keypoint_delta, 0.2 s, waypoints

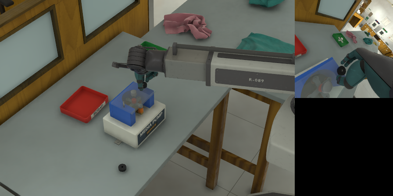R -37 1159 1357, 0 100 -1, 25 1 97, 37, tips 15 22 122, 24 74 123, 6 74 123, -8 31 78, -18 32 70. Base. Camera 1337, -1 67 74, 100 2 0

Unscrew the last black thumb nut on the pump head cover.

R499500500479501518523500483t500500500i500500500m500501500r500500500l501500500 B500500500
